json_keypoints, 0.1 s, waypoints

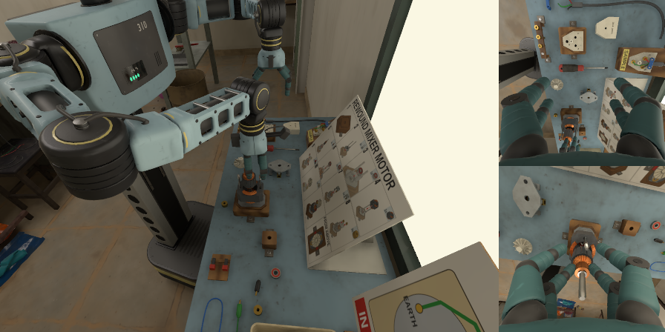R 440 -61 164, 0 -1 -100, 42 -91 0, 40, tips 19 -28 131, 19 28 131, -19 17 134, -19 -17 134. L 403 229 252, 0 0 -100, 97 25 0, 90, tips 19 53 131, 19 -53 131, -19 -53 131, -19 53 131. Base. Camera 611 -478 619, -29 65 -70, 94 34 -7
{"right": {"points": [439.6, -60.4, 283.5, 427.0, -33.8, 163.4, 452.1, -88.2, 163.7], "thumb": [18.5, -28.2, 131.1], "index": [18.6, 27.9, 131.3], "middle": [-18.6, 17.2, 134.4], "ring": [-18.6, -16.5, 134.3]}, "left": {"points": [403.0, 228.4, 371.7, 455.9, 242.5, 251.6, 349.5, 215.0, 251.8], "thumb": [18.9, 52.8, 130.9], "index": [18.6, -53.3, 131.4], "middle": [-18.6, -53.1, 131.1], "ring": [-18.6, 52.7, 131.3]}, "base": [0.0, 0.0, 0.000]}

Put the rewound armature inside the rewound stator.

{"right": {"points": [442.0, -61.7, 267.5, 429.1, -35.3, 147.3, 454.2, -89.7, 147.6], "thumb": [18.5, -28.6, 131.3], "index": [18.6, 27.6, 131.3], "middle": [-18.6, 0.6, 128.8], "ring": [-18.6, -0.2, 128.6]}, "left": {"points": [403.6, 227.1, 371.6, 456.0, 242.3, 251.5, 350.1, 214.1, 251.7], "thumb": [18.8, 52.6, 130.9], "index": [18.6, -53.0, 131.4], "middle": [-18.6, -52.9, 131.2], "ring": [-18.6, 54.1, 131.1]}, "base": [-0.4, -0.3, 0.000]}
